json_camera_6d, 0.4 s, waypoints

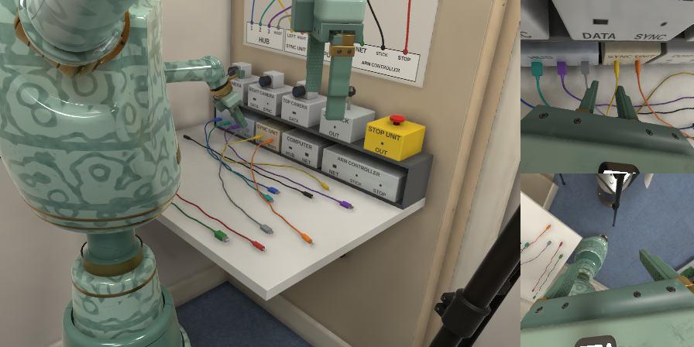R 79 -98 589, -4 90 42, 10 43 -90, 110. L -64 -171 1547, 41 69 60, 48 39 -79, 32. Base. Camera 611, 4 -90 -43
{"right": {"position": [0.079, -0.098, 0.589], "rotation": [0.994, -0.012, 0.108, 0.103, 0.426, -0.899], "gripper": 0.110}, "left": {"position": [-0.064, -0.171, 1.547], "rotation": [0.777, -0.607, 0.167, 0.477, 0.394, -0.786], "gripper": 0.032}, "base": [0.000, 0.000, 0.000]}

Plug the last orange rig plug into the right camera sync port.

{"right": {"position": [0.079, -0.099, 0.589], "rotation": [0.994, -0.012, 0.108, 0.103, 0.426, -0.899], "gripper": 0.110}, "left": {"position": [-0.033, -0.106, 1.419], "rotation": [0.863, -0.480, -0.159, 0.067, 0.420, -0.905], "gripper": 0.029}, "base": [0.000, 0.000, 0.000]}
